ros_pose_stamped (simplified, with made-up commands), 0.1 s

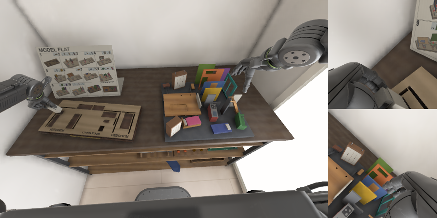R 477 -309 291, 0 0 -100, 100 0 0, 81, tips 13 -10 103, 18 89 104, 3 90 105, -11 90 102, -24 88 86. L 562 568 93, 11 -15 -98, -17 -98 13, 26, tips 13 -19 104, 19 -57 105, 4 -57 105, -9 -36 47, -19 -35 42. Base. Camera 129 -3 588, 61 -4 -79, -6 -100 0
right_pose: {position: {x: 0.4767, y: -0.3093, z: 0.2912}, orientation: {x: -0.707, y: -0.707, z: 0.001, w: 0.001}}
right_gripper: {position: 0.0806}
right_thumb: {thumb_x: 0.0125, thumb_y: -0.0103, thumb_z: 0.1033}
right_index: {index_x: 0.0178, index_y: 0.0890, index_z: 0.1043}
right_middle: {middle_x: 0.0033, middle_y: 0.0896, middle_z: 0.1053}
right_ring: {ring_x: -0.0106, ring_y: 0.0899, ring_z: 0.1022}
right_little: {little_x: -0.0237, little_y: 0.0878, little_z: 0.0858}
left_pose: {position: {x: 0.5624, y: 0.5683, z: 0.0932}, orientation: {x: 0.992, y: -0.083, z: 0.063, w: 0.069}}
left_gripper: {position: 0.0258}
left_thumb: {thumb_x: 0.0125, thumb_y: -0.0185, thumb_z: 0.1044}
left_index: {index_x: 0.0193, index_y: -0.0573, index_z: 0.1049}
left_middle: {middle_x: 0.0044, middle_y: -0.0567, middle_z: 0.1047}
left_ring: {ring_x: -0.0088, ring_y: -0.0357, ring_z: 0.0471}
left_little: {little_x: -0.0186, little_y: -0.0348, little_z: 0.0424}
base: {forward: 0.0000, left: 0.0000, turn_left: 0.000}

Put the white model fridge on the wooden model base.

right_pose: {position: {x: 0.4763, y: -0.3094, z: 0.2913}, orientation: {x: -0.707, y: -0.707, z: 0.001, w: 0.001}}
left_pose: {position: {x: 0.5624, y: 0.5694, z: 0.0899}, orientation: {x: 0.992, y: -0.080, z: 0.067, w: 0.064}}
left_gripper: {position: 0.0111}
left_thumb: {thumb_x: 0.0129, thumb_y: -0.0369, thumb_z: 0.0994}
left_index: {index_x: 0.0186, index_y: -0.0494, index_z: 0.1029}
left_middle: {middle_x: 0.0043, middle_y: -0.0462, middle_z: 0.1004}
left_ring: {ring_x: -0.0085, ring_y: -0.0354, ring_z: 0.0469}
left_little: {little_x: -0.0183, little_y: -0.0349, little_z: 0.0423}
base: {forward: 0.0001, left: -0.0002, turn_left: 0.000}
